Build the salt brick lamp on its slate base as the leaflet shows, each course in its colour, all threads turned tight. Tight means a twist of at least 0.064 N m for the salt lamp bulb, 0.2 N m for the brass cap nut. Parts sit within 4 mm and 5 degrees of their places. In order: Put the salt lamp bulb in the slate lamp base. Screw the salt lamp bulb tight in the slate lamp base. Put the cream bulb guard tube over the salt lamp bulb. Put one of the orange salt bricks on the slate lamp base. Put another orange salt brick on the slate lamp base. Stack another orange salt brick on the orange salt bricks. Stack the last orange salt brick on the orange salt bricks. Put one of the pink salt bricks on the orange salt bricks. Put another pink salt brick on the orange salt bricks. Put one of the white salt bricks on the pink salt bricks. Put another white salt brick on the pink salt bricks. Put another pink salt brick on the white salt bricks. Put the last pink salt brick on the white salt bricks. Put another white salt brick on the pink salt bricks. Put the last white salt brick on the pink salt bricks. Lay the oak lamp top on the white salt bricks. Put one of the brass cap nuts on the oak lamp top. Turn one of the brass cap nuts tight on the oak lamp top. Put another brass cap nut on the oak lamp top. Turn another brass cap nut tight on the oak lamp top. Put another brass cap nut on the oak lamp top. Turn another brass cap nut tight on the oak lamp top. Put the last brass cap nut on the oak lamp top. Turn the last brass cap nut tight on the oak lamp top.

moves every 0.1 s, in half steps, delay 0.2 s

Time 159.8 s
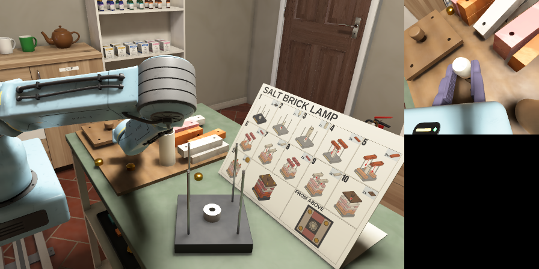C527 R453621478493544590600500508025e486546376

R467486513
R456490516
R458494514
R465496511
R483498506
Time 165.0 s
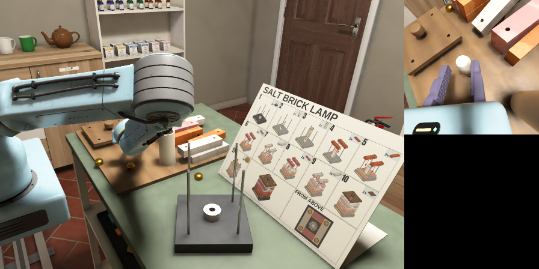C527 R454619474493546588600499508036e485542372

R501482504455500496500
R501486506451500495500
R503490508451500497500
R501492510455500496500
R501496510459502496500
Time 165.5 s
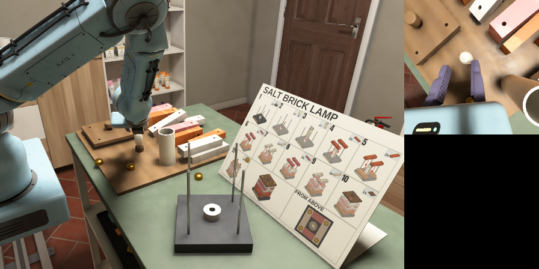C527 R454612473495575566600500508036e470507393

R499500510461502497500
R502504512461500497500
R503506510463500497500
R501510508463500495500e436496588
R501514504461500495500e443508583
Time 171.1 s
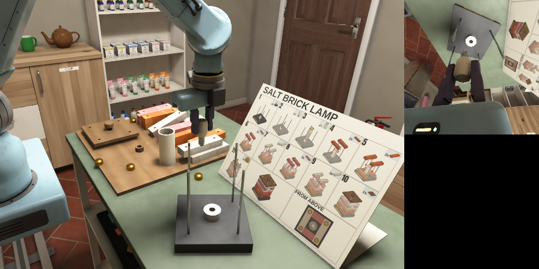C527 R507580402501600500582499557025e439479391

R518578473500486498500
R508564489500490498500
R503548495500494500500
R500524498500496500500
hold
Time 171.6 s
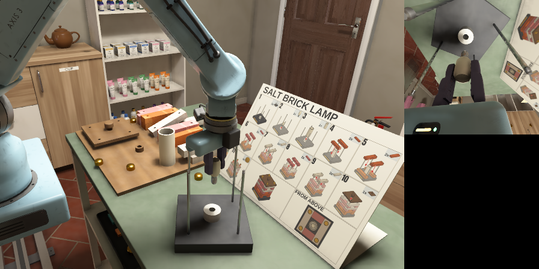C527 R512599394501600500574499567025e453489385

hold
R500500502
hold
hold
hold
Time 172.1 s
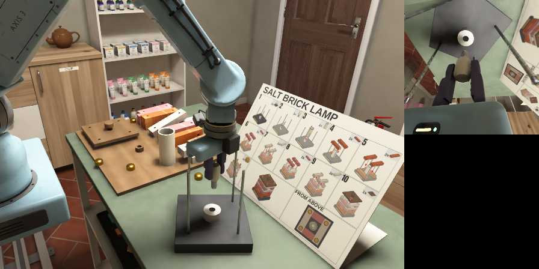C527 R512601394501600500574499568025e455490385

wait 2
R500520500
R500540500
R500556500
R500556498498500500500
R500544498
R500526500
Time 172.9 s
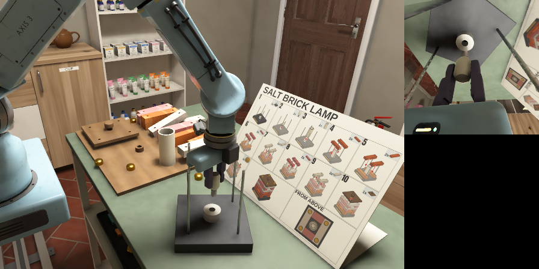C527 R512608395501600500574499568025e459494385

R498510500
hold
hold
R500500500
R500504500
R500508500
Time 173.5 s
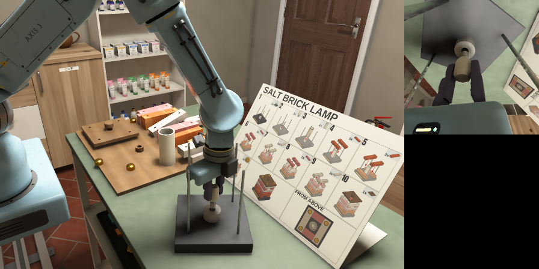C527 R512615394501600499574500568025e463498386

R500510500
R500510500
R500510500
R500510500
R500510500
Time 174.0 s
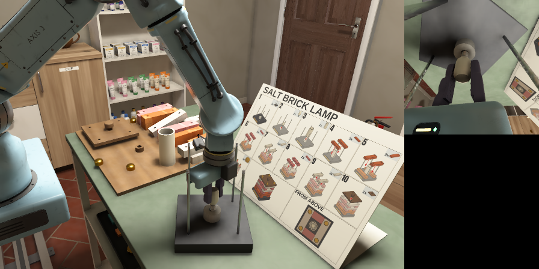C527 R512617394501600499574500568025e464499386

R500512500
R500512500
R500508500
R500500500
hold
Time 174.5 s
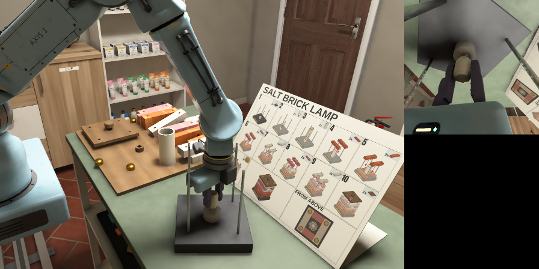C527 R512620394501600499574500568025e465501387

hold
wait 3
R504500497500524500500
R505500495500552500500
R505502493500572500500
R505502491500584500500
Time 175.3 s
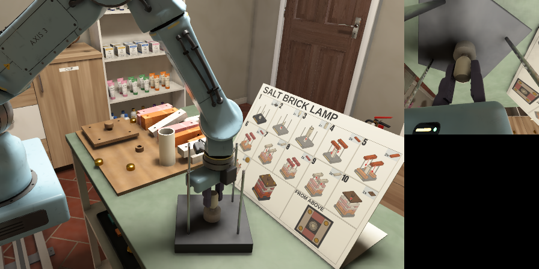C527 R512620394501600499578500562025e465501387

R505502493500576500500
R503502493500558500500
R504502497500532500500
hold
hold
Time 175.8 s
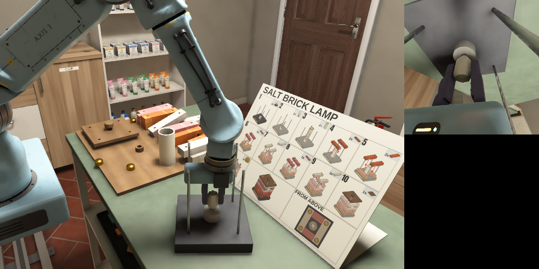C527 R513620392500600499600500501025e466501394

R504500501502492500510
R507500503502476500506
R505500507502440500500
R498500512502404500500e501500462
R493498511500388500500e498498458
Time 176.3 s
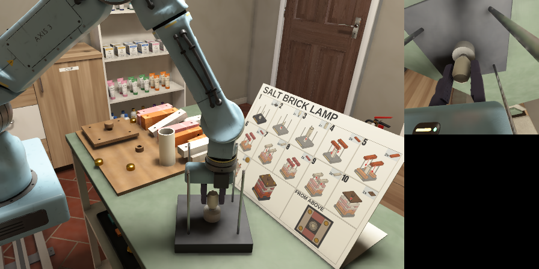C527 R513620392500600500600500504031e466501393

R491498509500394500500
R495500507500436500500
R498500502500480500500
R500500502
hold
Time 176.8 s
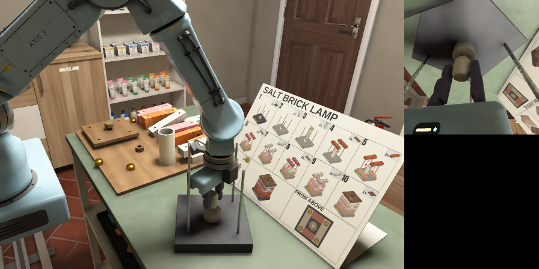C527 R512620395500600500563500578031e465501385

R500500500500506500491
R502500498500530500500
R503500493500558500500
R507500493500586500500
R507500491500602500500
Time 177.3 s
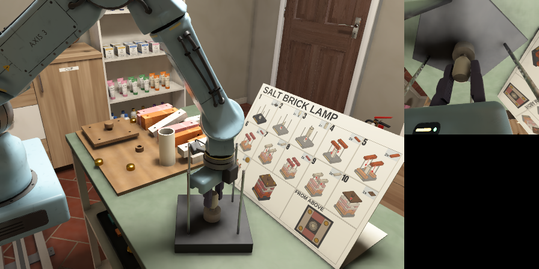C527 R512620394500600500569500572026e465501386

R507500491500592500495
R505500493500570500500
R505500495500540500500
hold
hold
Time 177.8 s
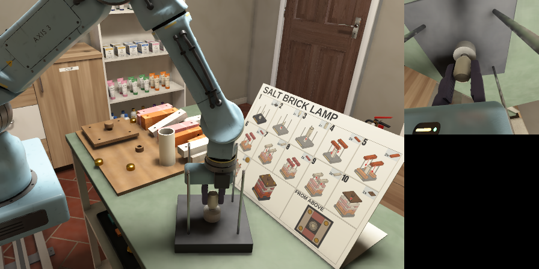C527 R513620392500600500600500502025e466501393

R506500501500492498510
R507500503500476498505e500500488
R501500508500440500500
R495500511500406500500
R494500513500390500500
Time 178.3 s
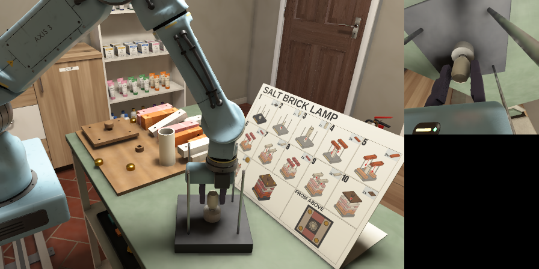C527 R514620392500600500600500505035e466501392

R492500511500394500500
R495500507500434500500
R498500502500478500500
hold
hold
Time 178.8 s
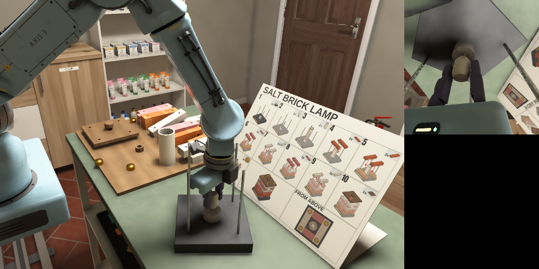C527 R512620395500600500562500579030e465501385

R501500496500530500492e501500504
R503500492500562500500
R505500489498588500500
R507500491498600500500
R505500491500592500500
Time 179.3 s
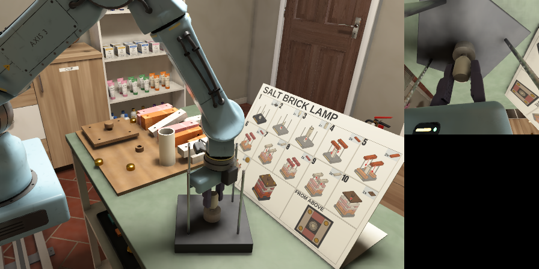C527 R512620394500600500578500562025e465501386

R503500493500570500495e500500514
R504500497500538500500
hold
hold
R505498503500490500510
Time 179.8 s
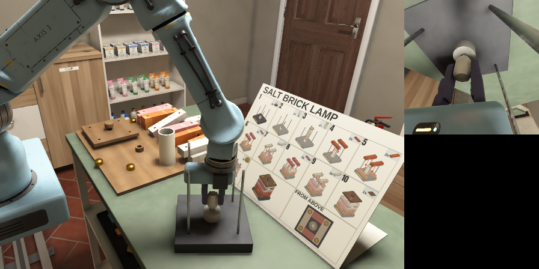C527 R513620392500600500600500495025e466501393

R505498505500476500505
R503500508500440500500
R497502510500404500500
R494500513500388500500
R492500511500394500500
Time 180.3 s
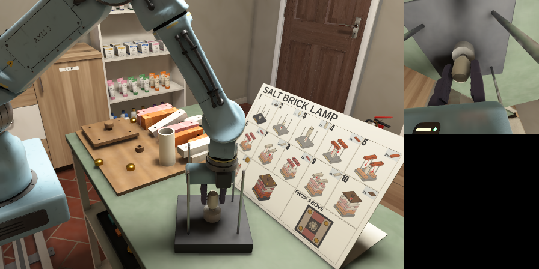C527 R513620393500600500598500518030e466501391

R495500507500434500500
R498500502
hold
hold
R501500496500530500492
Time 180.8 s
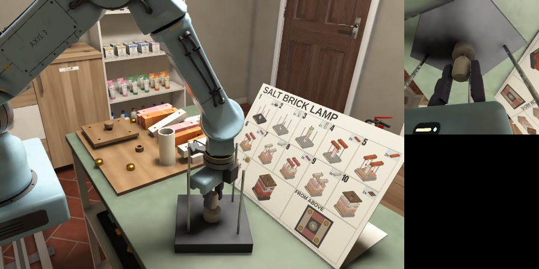C527 R512620395500600500562500579030e466501385

R505500493500562500500
R507500491500586500500e501500518
R507500489500600500500
R505500491500592500500
R505500491500572500495
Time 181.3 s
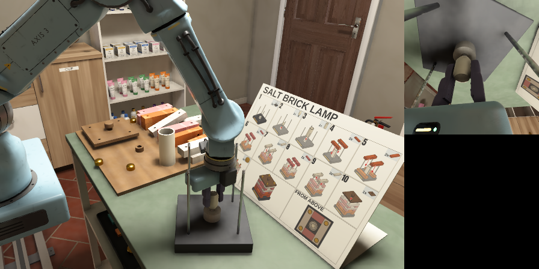C527 R512620393500600500588500548025e466501388

R503500495500540500500
hold
hold
R504500501500492498510
R507500503500476498505
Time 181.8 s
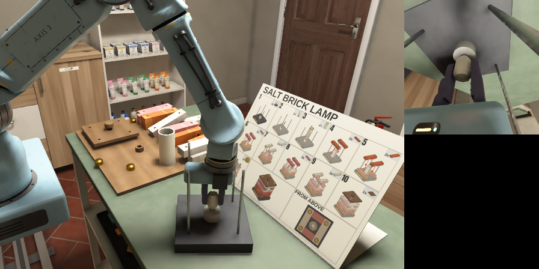C527 R513620392499600500600501496025e466501393

R503500508500440500500
R495500511500406502500
R493500511500390500500
R493500511500394500500
R495500509500434500500e499500476
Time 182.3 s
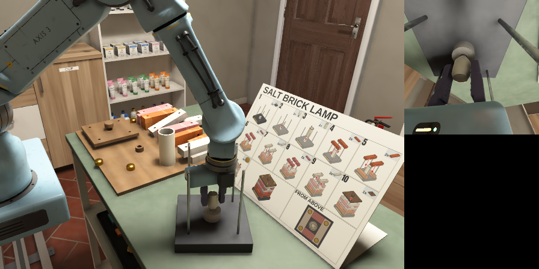C527 R513620393500600500592500538030e466502389

R498500502
R500500500500498500500
hold
R500500500500506500492
R501500496500530500500
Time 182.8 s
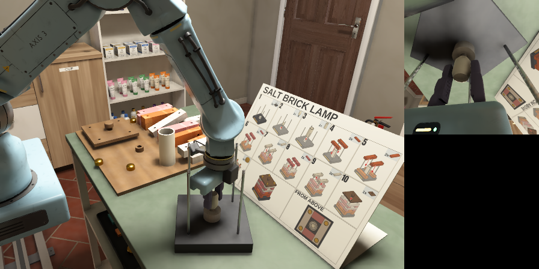C527 R512620395500600500562500579030e466502384

R503500493500560500500
R505500493500588500500
R507500491500600500500
R505500491500590500495
R503500493498568500500
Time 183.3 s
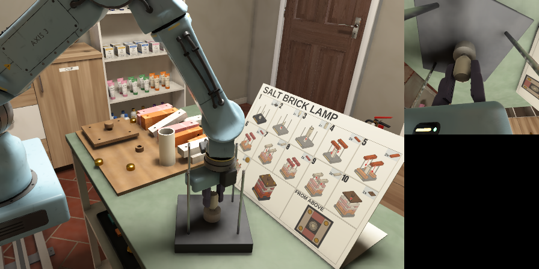C527 R512620393500600500588500547025e466501388

R504500497498540500500
hold
hold
R505500503500490498510
R505500505500476498505
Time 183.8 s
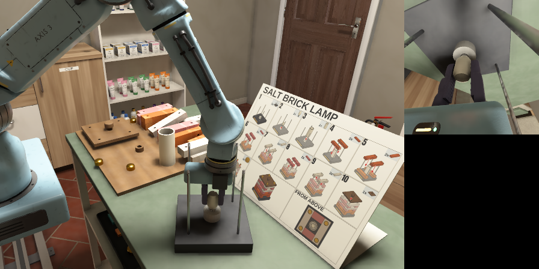C527 R513620392499600500600501496025e466502394

R501500508500440500500e502500473
R497500510500404502500
R493500509500390500500
R492500511500396500500
R495500507500436500500
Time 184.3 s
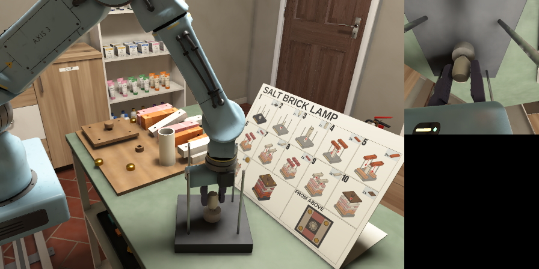C527 R513620393500600500592500539030e466501389

R498500502500478500500
hold
R500500500
R502500500500506500492
R502500498500530500500
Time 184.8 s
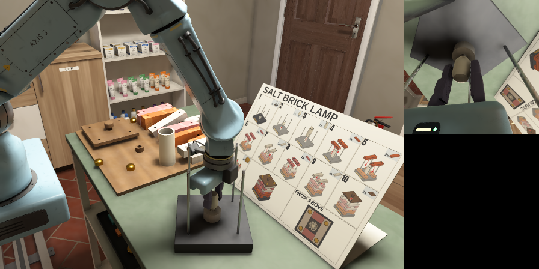C527 R512620395500600500561500579030e466501385

R503500493500560500500
R507500493500588500500
R507500491500602500500
R505500491500592500495e501502522
R503500493500568500500
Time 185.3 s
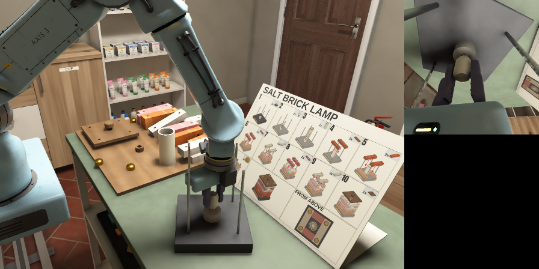C527 R513620393500600500593500538025e466501391

R504500497500538500500
R504500499500514500500
hold
hold
R505500503500490500510
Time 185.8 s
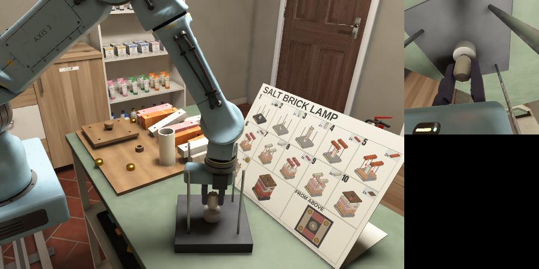C527 R513620392500600500600500496025e466502393

R507500503500476500505
R501500506500440500500
R495500511500406500500
R494500513500390500500
R493502511500396500500
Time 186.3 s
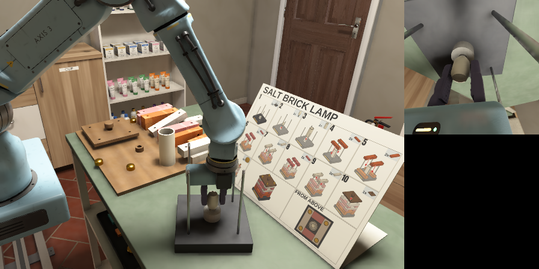C527 R513620393500600500598500519030e466502391

R495500507500436500500
R498500502500478500500
hold
hold
R501500496500530500492e500500500
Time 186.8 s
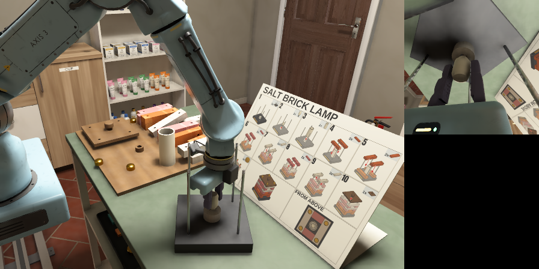C527 R512620395500600500562500579030e466502385

R503500493500562500500
R505500491500588500500
R507500491500602500500
R505500491500590500500
R503500493500568500495
